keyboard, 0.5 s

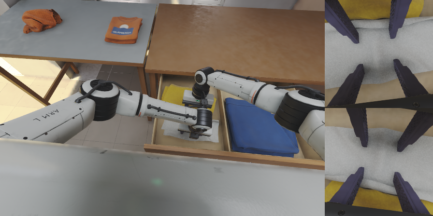R 149 652 306, -6 96 -27, -98 0 21, 65. L 135 653 235, 4 98 18, 98 0 -20, 65. Base. Head 6 60. Camera 669, 0 87 50, 100 0 0

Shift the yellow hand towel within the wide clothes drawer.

R> q1 x5 L> x8
